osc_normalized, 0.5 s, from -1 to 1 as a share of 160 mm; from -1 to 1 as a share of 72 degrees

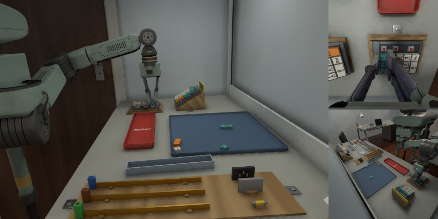R 567 387 56, 0 0 -100, -100 6 0, 15. Base. Camera 561 -579 288, 5 96 -29, 100 -7 -6

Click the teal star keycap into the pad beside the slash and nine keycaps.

[0.001, 0.001, -0.065, 0.000, 0.000, 0.000, 0.86, 0.000, 0.000, 0.000]
